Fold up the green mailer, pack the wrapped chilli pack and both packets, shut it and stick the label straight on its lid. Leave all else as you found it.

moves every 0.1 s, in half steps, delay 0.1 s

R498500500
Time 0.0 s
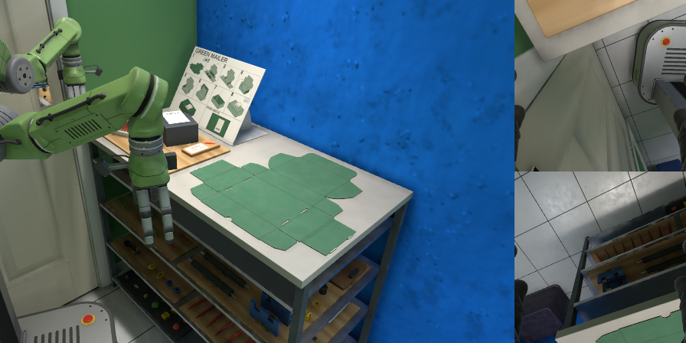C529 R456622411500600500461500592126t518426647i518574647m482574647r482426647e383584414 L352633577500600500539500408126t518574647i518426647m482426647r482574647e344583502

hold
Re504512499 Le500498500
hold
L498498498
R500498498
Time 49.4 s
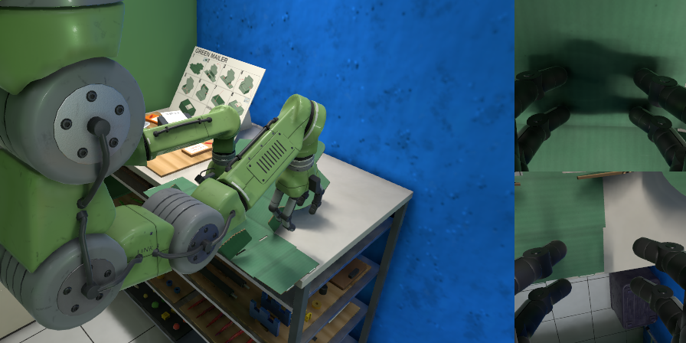C529 R530630432509597521571479567051t518467646i518534647m482534647r482466647e479590361 L487658472501600501427500569051t518533646i518466647m482466647r482534647e424591426

L498524508500492502500r500501501 B493514485
L498524508500494502500 B493514485
L496524507498494502500 B494514485
L496524507498492502500 B494513486
L497524505 B494512487
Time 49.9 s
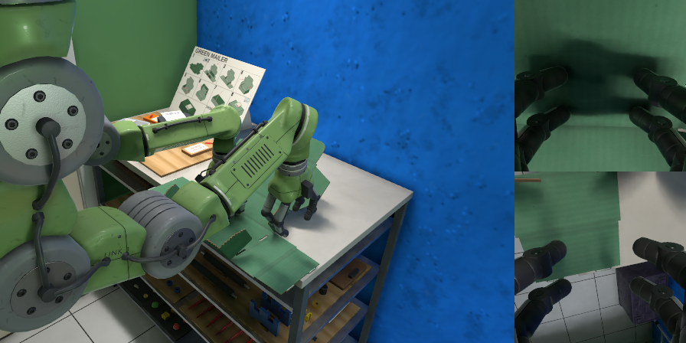C529 R527630426510597520575479563051t518467646i518534647m482534647r482466647e471590358 L487658472500600500427500569051t518533646i518466647m482466647r482534647e423588429

L497524505500494502500 B495510489
L495524503r500501501 B496508491
L494524501500496502500 B497507493
L494524499 B498505495
hold
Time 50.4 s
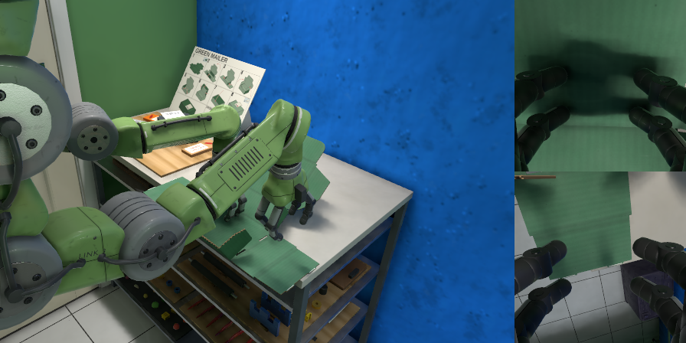C529 R524630423511597520577479560051t518467646i518534647m482534647r482466647e466590357 L487658472501600500427500568051t518533646i518466647m482466647r482534647e422587431

hold
Li500496501
hold
L493524496
hold
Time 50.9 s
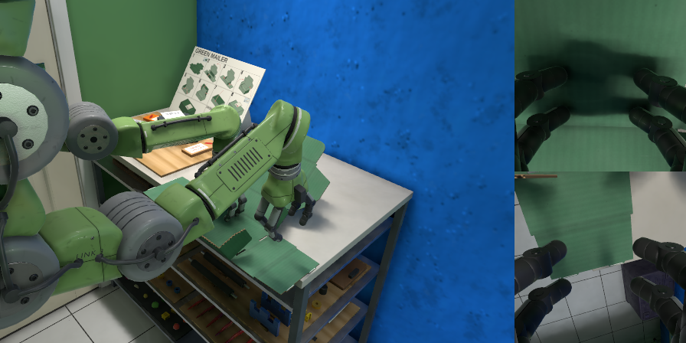C529 R524631422511597520577479560051t518467646i518534647m482534647r482466647e466590357 L487658472500600500427500569051t518533646i518466646m482466647r482534646e421587431

hold
R498512489503478495500 L496512499500500500500r500502501
R499524475509456488500 L495520497
R500534461511440480500 L493524496500500502500
R502538453512432474500
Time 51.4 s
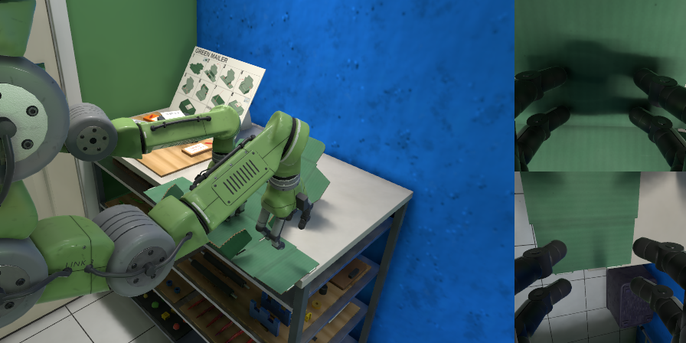C529 R524634419512596526562472574051t518467646i518534647m482534647r482466647e463593353 L487658472501600501427500569052t518533646i518466646m482466647r482534646e421587431

R502544451511430470500 Li500496502
R504546454511430468500
R500546455510430465500
R497546456510430463500
R493546457511430459500
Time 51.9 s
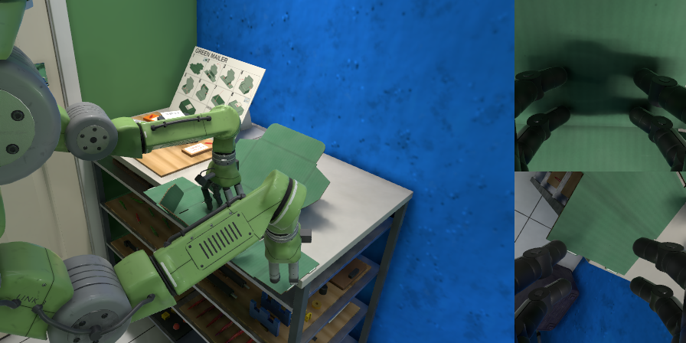C529 R524645407516588545495455589051t518467646i518534647m482534647r482466647e452605339 L487658472501600500427500569051t518533646i518466646m482466647r482534646e421587431

R491546459511432457500
R487544464511432457500
R486544468512432455500
R483544474512434454500 Lm500499500
R482546480515438452500
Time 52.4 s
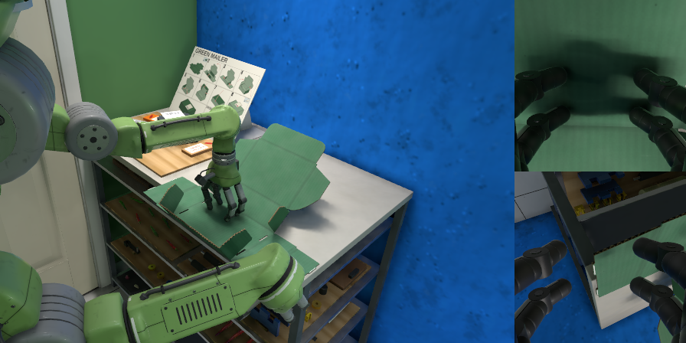C529 R522657397513575564429462559051t518467646i518534647m482534647r482466647e441611332 L487658472501600500427500569051t518533646i518466646m482466647r482534646e421587431

R488550491513448458500
R496548501510462465500
R500532502504480480500
Lr500502502
hold
